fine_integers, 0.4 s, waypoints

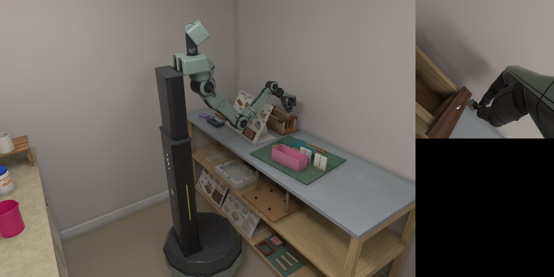R 792 86 195, 18 -20 -96, 98 10 16, 0, tips 20 49 148, 23 65 150, 8 54 76, -13 51 68. Base. Camera -575 -1562 1080, 35 81 -47, 91 -42 -5
79162,8584,19494,19396,21176,-440,0,1980,4868,14814,2323,6533,15033,805,5382,7607,-1346,5070,6765,0,0,0

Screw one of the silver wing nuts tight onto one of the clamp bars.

80011,9596,16698,21590,18732,-947,0,2086,6215,14320,2445,5155,14501,805,5383,7596,-1342,5034,6835,-2,1,-11
